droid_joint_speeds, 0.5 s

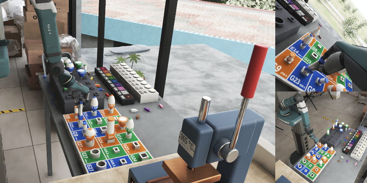R joints -89 54 119 -29 0, 56 492 144, 0 0 -100, 2 100 0, 0, tips 15 38 124, 16 55 125, 6 45 63. Torso joints 937. Base. Camera 1199 199 787, -81 41 -42, 41 91 10

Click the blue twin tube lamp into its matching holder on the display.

[0.00, 0.06, -0.04, -0.03, 0.00, 1.00, 0.000, 0.000, 0.000, 0.000, 0.000, 0.000, 0.000, 0.000, 0.000, 0.000, 0.000, 0.000, 0.000]
